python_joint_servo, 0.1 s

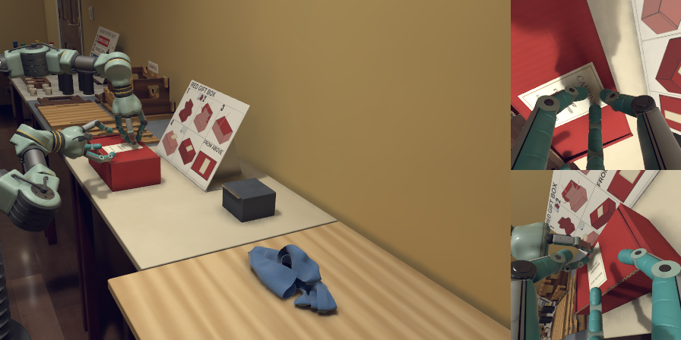R joints 51 38 -69 136 22 -91 -80, 540 -83 139, 92 30 -24, -26 1 -97, 66, tips 0 -42 147, 36 21 147, -35 20 147. L joints 97 1 -95 51 -120 100 29, 655 -3 119, 18 -1 -98, 97 16 17, 18, tips 0 14 147, 17 -11 149, -13 -9 147. Torso joints 286. Base. Camera 169 -1548 635, 49 79 -36, 86 -51 5
right.servo_j([0.890, 0.670, -1.202, 2.382, 0.377, -1.584, -1.402])
right.gripper.move(0.066)
right.move_thumb(0.000, -0.042, 0.147)
right.move_index(0.036, 0.021, 0.147)
right.move_middle(-0.035, 0.020, 0.147)
left.servo_j([1.688, 0.019, -1.664, 0.888, -2.088, 1.739, 0.501])
left.gripper.move(0.018)
left.move_thumb(0.000, 0.014, 0.147)
left.move_index(0.017, -0.011, 0.149)
left.move_middle(-0.013, -0.009, 0.147)
torso.move(0.286)
base.move(0.000, 0.000, 0.000)

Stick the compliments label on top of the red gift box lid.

right.servo_j([0.911, 0.922, -1.160, 2.431, 0.391, -1.360, -1.432])
right.gripper.move(0.089)
right.move_thumb(0.000, -0.053, 0.146)
right.move_index(0.045, 0.026, 0.146)
right.move_middle(-0.045, 0.026, 0.146)
left.servo_j([1.694, 0.098, -1.657, 1.121, -2.114, 1.745, 0.652])
left.gripper.move(0.014)
left.move_index(0.013, -0.008, 0.147)
left.move_middle(-0.012, -0.008, 0.146)
